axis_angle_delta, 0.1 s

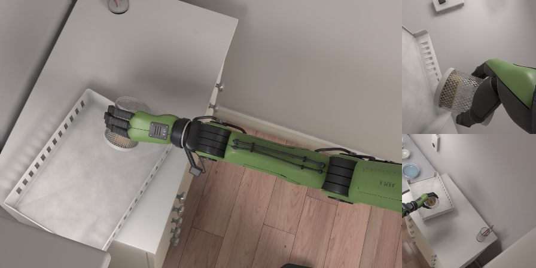R 669 -351 153, 60 -46 -65, 80 34 49, 70, tips 14 5 124, 21 90 125, 4 90 125, -13 89 122. Camera 493 101 1285, 0 -37 -93, -98 -18 7

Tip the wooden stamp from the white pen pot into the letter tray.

position: 1.1 1.8 -0.6; rotation: 0.97 -0.22 -0.08 6.1; gripper: 5.5; thumb: 0.0 2.6 -0.2; index: 0.0 -1.5 0.0; middle: 0.0 -0.7 -0.1; ring: 0.0 -0.4 0.0
